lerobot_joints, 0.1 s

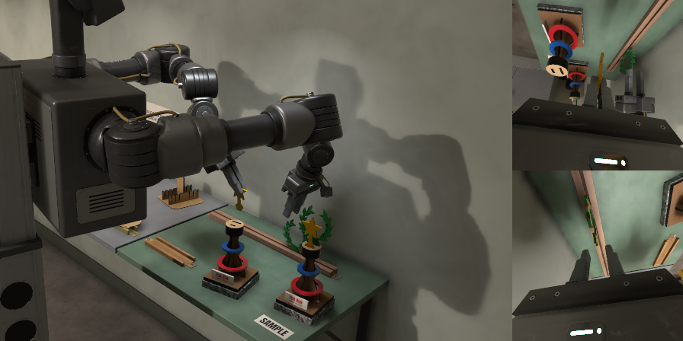R joints 96 11 -116 70 -55 25 53, 613 -78 133, -6 29 -95, -98 -19 0, 29. L joints 93 10 -90 120 -69 -22 123, 453 -50 222, 29 -44 -85, 93 33 15, 4. Torso joints 632. Base. Camera -346 -1138 817, 57 73 -37, 80 -59 6
{"right_j1.pos": 96.2, "right_j2.pos": 11.5, "right_j3.pos": -115.6, "right_j4.pos": 69.6, "right_j5.pos": -54.7, "right_j6.pos": 25.2, "right_j7.pos": 53.0, "right_grip.pos": 26, "left_j1.pos": 93.4, "left_j2.pos": 10.3, "left_j3.pos": -89.9, "left_j4.pos": 120.3, "left_j5.pos": -69.0, "left_j6.pos": -22.3, "left_j7.pos": 123.4, "left_grip.pos": 4, "t1.pos": 632.1, "forward.pos": 0.0, "left.pos": 0.0, "turn_left.pos": 0.0}

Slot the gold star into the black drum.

{"right_j1.pos": 96.1, "right_j2.pos": 11.5, "right_j3.pos": -115.6, "right_j4.pos": 69.8, "right_j5.pos": -54.7, "right_j6.pos": 25.0, "right_j7.pos": 53.1, "right_grip.pos": 26, "left_j1.pos": 102.6, "left_j2.pos": -1.0, "left_j3.pos": -94.4, "left_j4.pos": 122.9, "left_j5.pos": -69.5, "left_j6.pos": -23.2, "left_j7.pos": 141.5, "left_grip.pos": 0, "t1.pos": 632.5, "forward.pos": 0.1, "left.pos": 0.0, "turn_left.pos": 0.0}
